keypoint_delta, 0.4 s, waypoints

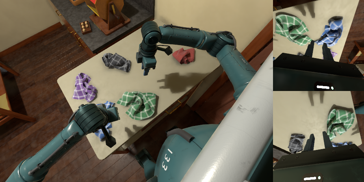R -8 521 363, -14 99 -4, 22 0 -98, 29. L -166 520 134, -8 96 26, -97 -1 -25, 29. Base. Camera 1505, -8 90 43, 100 9 0

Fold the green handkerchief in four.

R446506494486500476526500495 L518523517504499512506499503 B500500500
